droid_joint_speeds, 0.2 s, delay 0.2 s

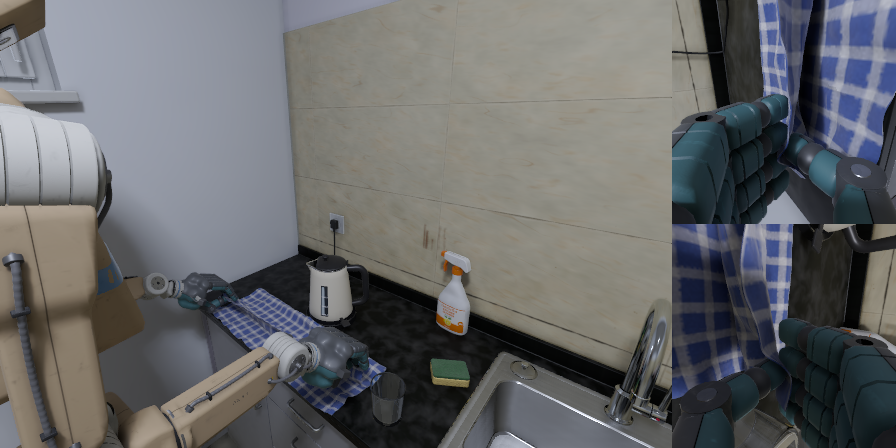R joints -14 0 100 4 -34 0, 497 -274 898, 79 -3 -62, 61 -8 79, 0, tips 0 -11 179, 43 5 183, 14 5 183, -14 5 183, -43 5 183. L joints -6 12 81 43 -20 -36, 544 307 868, 84 -12 -52, -52 7 -85, 0, tips 0 12 180, 43 -5 184, 14 -5 184, -14 -5 184, -43 -5 184. Torso joints 724. Camera -59 -652 1515, 76 55 -34, 58 -81 -3

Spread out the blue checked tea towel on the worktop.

[-0.17, -0.03, -0.16, 0.37, 0.43, -0.40, 1.00, 0.000, 0.000, 0.000, 0.000, 0.000, 0.000, 0.000, 0.000, 0.000, 0.000, 0.000, 0.000, 0.000, 0.000, 0.000, -0.04, 0.01, -0.13, 0.66, 0.13, -0.63, 1.00, 0.000, 0.000, 0.000, 0.000, 0.000, 0.000, 0.000, 0.000, 0.000, 0.000, 0.000, 0.000, 0.000, 0.000, 0.000, 0.000]
